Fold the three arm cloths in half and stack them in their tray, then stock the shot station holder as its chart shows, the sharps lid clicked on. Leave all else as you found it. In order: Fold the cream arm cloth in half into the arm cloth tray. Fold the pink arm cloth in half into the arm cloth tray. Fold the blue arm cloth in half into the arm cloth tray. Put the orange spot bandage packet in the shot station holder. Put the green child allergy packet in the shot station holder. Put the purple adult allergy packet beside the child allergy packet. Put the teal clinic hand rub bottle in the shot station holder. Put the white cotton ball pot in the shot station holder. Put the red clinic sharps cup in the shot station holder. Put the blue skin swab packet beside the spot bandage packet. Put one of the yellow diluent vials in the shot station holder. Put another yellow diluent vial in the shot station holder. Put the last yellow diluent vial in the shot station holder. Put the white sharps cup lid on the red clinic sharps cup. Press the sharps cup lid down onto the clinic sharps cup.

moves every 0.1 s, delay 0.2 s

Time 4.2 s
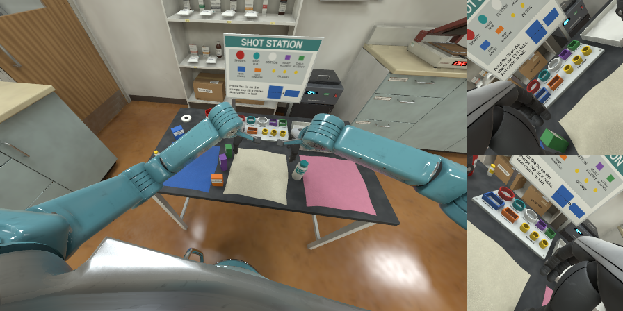C551 R552612342500600500521500598051t515514624i521580625m504580625e604561272 L503612353500600500479500402052t515487624i521420626m504419625e437591299

R500542500 L501542499
R500540500 L501541499
R499537500 L500537499e498507491
R500531500 L500532499e499505494
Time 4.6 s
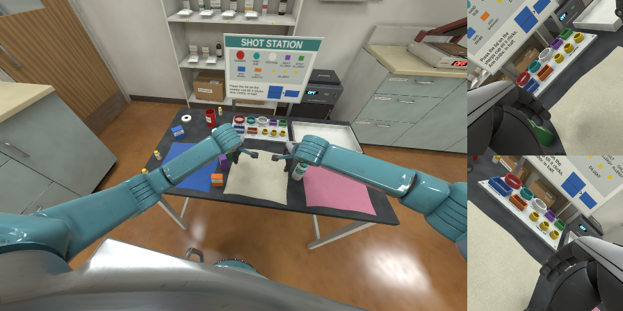C551 R552627342500600500521500598052t515514624i521580625m504580625e602568270 L503627353500600500479500402052t515487624i521420626m504419625e435596294

R500527500500499500500 L500527500
R500522500 L501521500
R500517500 L500516500500499500500
R500511500 L500511499
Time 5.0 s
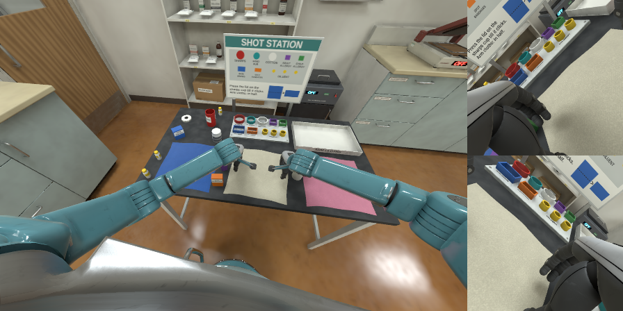C551 R552641342500600500521500598052t515514624i521580625m504580625e598574269 L503641352500600500479500402052t515487624i521420626m504419625e435598291

R499506500 L500507499
R500503500
L500501500
R500500500
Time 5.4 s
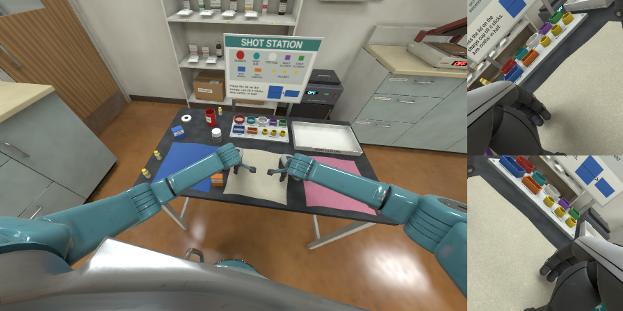C551 R551646342500600500520500598052t515514624i521580625m504580625e597577268 L503646352500600500480500402052t515487624i521420626m504419625e436600289

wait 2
R500501500
R500502500 L500502500
R500503500 L500503500
R500503500 L500504500
